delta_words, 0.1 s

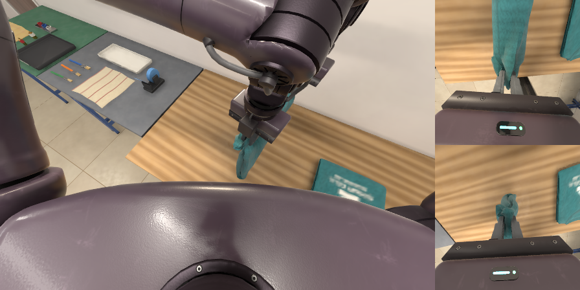R 217 336 340, 0 100 0, 76 0 -65, 14. L 82 337 182, 0 100 0, 76 0 -65, 12. Base. Camera 669, 0 90 43, 100 0 0

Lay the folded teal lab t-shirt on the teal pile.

R right 1 near 1 tipaway 0 close 4 L right 1 near 1 tipaway 0 close 3 B479455465
